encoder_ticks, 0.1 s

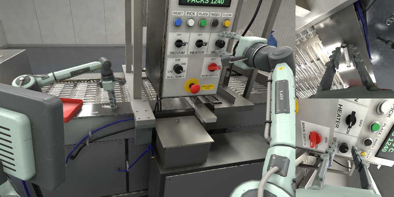R joints -40 138 58 55 -1 43 -146, 743 -240 1340, 71 70 0, -2 2 100, 46. L joints -61 146 70 63 -70 90 -30, 689 258 953, 15 -3 -99, -82 -57 -10, 27. Torso joints 238. Camera 58 -368 1446, 75 47 -46, 55 -83 4
1588,3618,2706,2669,2032,2536,391,46,1354,3709,2848,2759,1252,3078,1712,27,238

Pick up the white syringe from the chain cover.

1589,3618,2706,2671,2033,2536,392,47,1343,3705,2862,2763,1241,3079,1716,27,238
